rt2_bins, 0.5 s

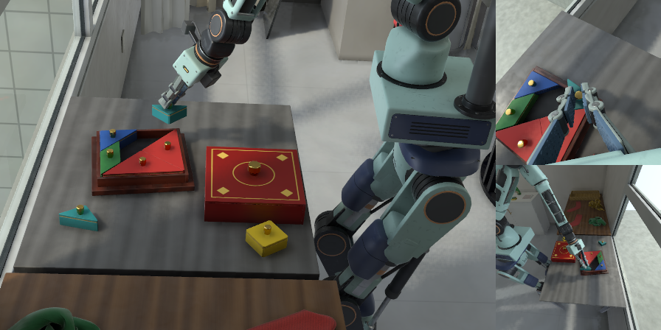R 554 -36 128, 47 -34 -82, -58 -82 1, 14. Camera 366 1418 943, 0 -83 -56, -100 -5 7

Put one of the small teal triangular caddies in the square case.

0 146 139 126 130 128 150 254
